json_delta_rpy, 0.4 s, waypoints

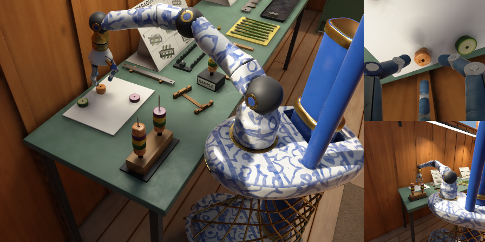R 515 -466 890, 10 -10 -99, 99 -7 11, 52, tips 0 -34 147, 29 17 147, -29 17 147. Base. Camera 518 673 1676, -22 -70 -68, -96 27 3

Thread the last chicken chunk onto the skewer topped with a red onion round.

{"arm": {"position": {"x": 9.6, "y": -16.2, "z": -14.2}, "rotation": {"roll": -1.0, "pitch": -0.2, "yaw": -0.5}, "thumb": {"thumb_x": 0.0, "thumb_y": -0.3, "thumb_z": 0.0}, "index": {"index_x": 0.7, "index_y": -0.1, "index_z": 0.0}, "middle": {"middle_x": -0.6, "middle_y": -0.1, "middle_z": 0.0}}, "base": {"forward": -0.1, "left": -0.1, "turn_left": 0.0}}
